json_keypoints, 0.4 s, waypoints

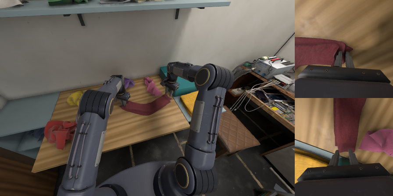R 563 -339 846, 1 0 -100, 88 48 1, 30. L 599 5 794, 0 0 -100, 57 82 0, 10. Base. Camera 50 -23 1423, 65 -19 -73, -28 -96 0
{"right": {"points": [561.9, -339.5, 965.6, 541.3, -351.5, 845.4, 584.8, -327.5, 845.8]}, "left": {"points": [598.9, 5.1, 914.3, 607.8, 17.1, 794.2, 590.4, -7.7, 794.3]}, "base": [0.0, 0.0, 0.000]}

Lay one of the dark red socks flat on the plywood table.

{"right": {"points": [562.1, -339.5, 965.5, 541.5, -351.4, 845.3, 585.0, -327.4, 845.7]}, "left": {"points": [596.7, 1.0, 912.5, 603.8, 10.9, 792.4, 589.5, -9.5, 792.5]}, "base": [0.1, -0.1, 0.000]}
